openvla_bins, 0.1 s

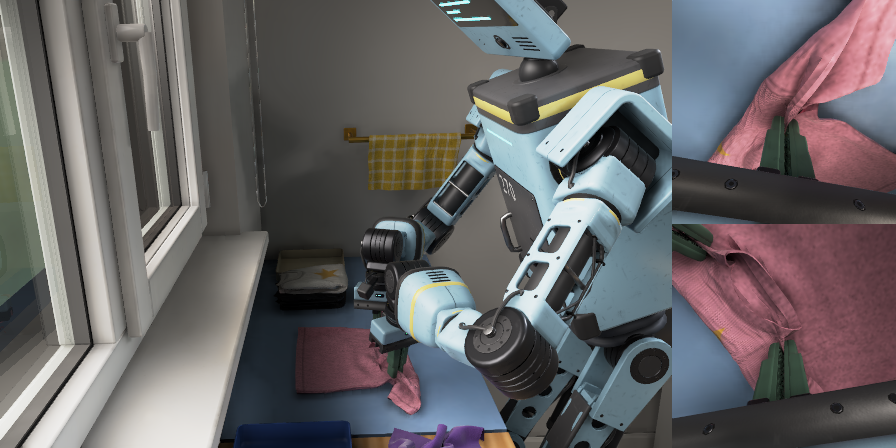R 96 249 1333, 0 98 18, -97 -5 24, 3. L 116 284 1217, -7 89 46, -87 17 -46, 3. Base. Camera 1416, -3 -95 -30

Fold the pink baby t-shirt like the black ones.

128 128 128 128 128 128 2 128 128 128 128 128 128 2 128 128 128
